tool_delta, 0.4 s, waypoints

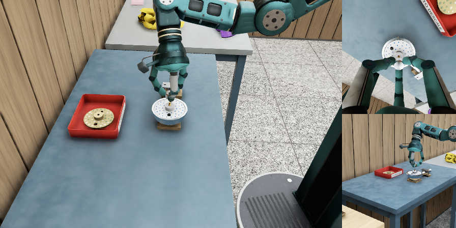R 7 493 668, 0 100 0, -21 0 98, 21, tips 0 -18 152, 16 9 151, -16 9 152. Base. Camera 606, 1 65 76, 100 -2 0

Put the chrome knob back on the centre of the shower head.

R500500510500500500485t500512495i487491493m513490493 B500500500
